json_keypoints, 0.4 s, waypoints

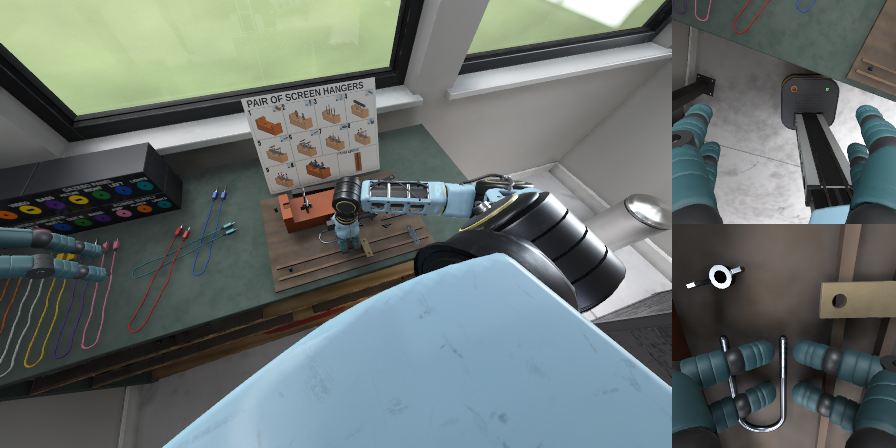R 355 -256 3, 0 0 -100, -94 33 0, 11, tips 19 -14 109, 19 14 109, -19 14 109, -19 -14 109. L 360 199 379, 0 0 -100, 0 -100 0, 112, tips 19 66 131, 19 -66 131, -19 -66 131, -19 66 131. Base. Head -36 58. Camera 108 -41 630, 42 -31 -85, -59 -81 0
{"right": {"points": [354.7, -255.5, 123.3, 369.8, -261.1, 3.4, 340.2, -250.7, 3.3], "thumb": [18.5, -13.7, 109.0], "index": [18.6, 13.8, 108.8], "middle": [-18.6, 13.8, 109.1], "ring": [-18.6, -13.9, 108.9]}, "left": {"points": [360.5, 198.8, 499.5, 360.3, 132.8, 379.5, 360.2, 264.5, 379.4], "thumb": [18.5, 66.1, 131.0], "index": [18.6, -66.1, 131.1], "middle": [-18.6, -66.1, 131.1], "ring": [-18.6, 66.1, 131.0]}, "base": [0.0, 0.0, 0.000], "head": [-0.632, 1.019]}

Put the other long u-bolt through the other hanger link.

{"right": {"points": [355.6, -255.5, 122.6, 366.3, -259.8, 2.7, 345.1, -252.3, 2.6], "thumb": [18.5, -8.7, 108.9], "index": [18.6, 8.8, 108.8], "middle": [-18.6, 8.8, 109.1], "ring": [-18.6, -8.9, 108.9]}, "left": {"points": [360.6, 198.7, 499.4, 360.5, 132.7, 379.4, 360.4, 264.4, 379.3]}, "base": [-0.3, 0.0, 0.000]}
